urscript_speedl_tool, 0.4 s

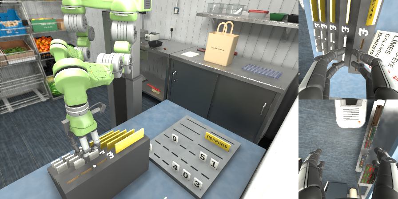R -457 516 910, 0 100 0, 83 0 -56, 126, tips 18 -74 147, 18 74 147, -18 74 147, -18 -74 147. L -191 439 401, -2 100 -2, 76 0 -65, 15, tips 18 15 146, 18 -16 146, -18 -16 146, -18 16 146. Base. Camera 678, 2 52 85, 100 -4 0

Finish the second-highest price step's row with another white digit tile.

speedl(in_tool([0.001, 0.000, 0.000, 0.00, 0.00, 0.00]), a=5) # right
rq_move(0) # right
set_thumb([0.000, 0.000, 0.000]) # right
set_index([0.000, 0.000, 0.000]) # right
set_middle([0.000, 0.000, 0.000]) # right
set_ring([0.000, 0.000, 0.000]) # right
speedl(in_tool([0.187, 0.123, -0.048, -0.01, 0.01, -0.61]), a=5) # left
rq_move(224) # left
set_thumb([0.000, 0.000, 0.000]) # left
set_index([0.000, 0.000, 0.000]) # left
set_middle([0.000, 0.000, 0.000]) # left
set_ring([0.000, 0.000, 0.000]) # left
set_base([0.000, 0.000, 0.000])
